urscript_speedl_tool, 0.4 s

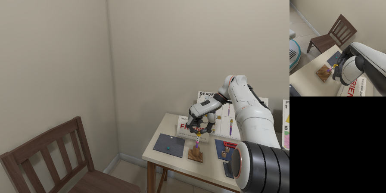R 281 393 554, 0 100 2, -100 0 9, 0, tips 25 51 155, 26 82 157, 9 62 105, -14 57 94, -30 55 85. Base. Camera 540, 0 33 95, 100 0 0

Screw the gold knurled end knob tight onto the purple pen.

speedl(in_tool([0.002, -0.004, 0.000, 0.01, 0.01, 0.98]), a=5)
rq_move(255)
set_thumb([0.001, 0.014, -0.012])
set_index([0.001, -0.013, -0.009])
set_middle([0.000, -0.003, -0.013])
set_ring([0.000, 0.000, -0.010])
set_little([0.002, 0.000, -0.010])
set_base([0.000, 0.000, 0.000])
